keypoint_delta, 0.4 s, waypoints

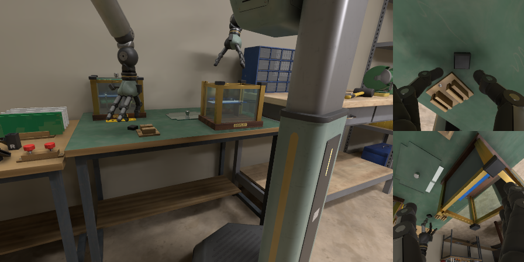R 173 -47 1101, -15 95 -26, 89 1 -46, 126, tips 0 -75 145, 23 74 147, 0 74 147, -23 74 147. L -267 186 804, -1 100 0, 35 0 94, 45, tips 0 32 145, 23 -103 129, 0 -31 147, -23 -100 131. Base. Camera 1027, 1 29 96, 100 -3 0

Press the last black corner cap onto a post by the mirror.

R500500500t500500500i500500500m500499500r500500500 L500509504501500504501499494t500500500i500501500m500501500r500496496 B500500500
